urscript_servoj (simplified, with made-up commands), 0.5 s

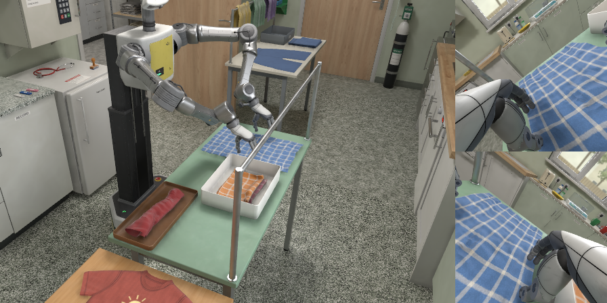R joints 74 50 -104 108 26 -57 105, 666 -144 868, 2 1 -100, 100 0 2, 52, tips 13 17 134, 25 85 135, 6 85 135, -12 85 131. L joints 90 40 -124 106 28 -51 124, 668 101 869, 3 0 -100, -100 0 -3, 52, tips 13 -17 134, 25 -85 136, 6 -85 136, -12 -85 131. Torso joints 765. Base. Camera 1198 -1701 1847, -32 80 -51, 92 39 4
right: servoj([1.2850, 0.8664, -1.8105, 1.8774, 0.4588, -1.0007, 1.8294])
right: rq_move(127)
right: set_thumb([0.013, 0.017, 0.134])
right: set_index([0.025, 0.085, 0.135])
right: set_middle([0.006, 0.085, 0.135])
right: set_ring([-0.012, 0.085, 0.131])
left: servoj([1.5719, 0.7014, -2.1669, 1.8423, 0.4898, -0.8839, 2.1563])
left: rq_move(128)
left: set_thumb([0.013, -0.017, 0.134])
left: set_index([0.025, -0.085, 0.136])
left: set_middle([0.006, -0.085, 0.136])
left: set_ring([-0.012, -0.085, 0.131])
set_torso([0.765])
set_base([0.000, 0.000, 0.0000])

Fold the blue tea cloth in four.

right: servoj([1.2295, 0.8280, -1.8174, 1.8074, 0.4141, -0.9703, 1.8401])
right: set_thumb([0.013, 0.016, 0.134])
left: servoj([1.5059, 0.6640, -2.1707, 1.7721, 0.4486, -0.8655, 2.1728])
left: set_index([0.025, -0.085, 0.135])
left: set_ring([-0.012, -0.085, 0.132])
